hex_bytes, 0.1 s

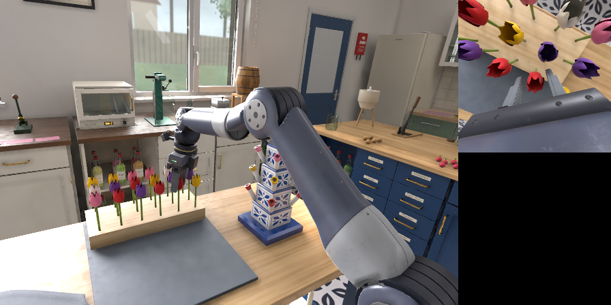R -143 401 788, -17 98 5, 30 1 95, 45. Base. Camera 553, 2 34 94, 100 -5 0

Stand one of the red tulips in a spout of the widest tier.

80680180980080080097D800800800
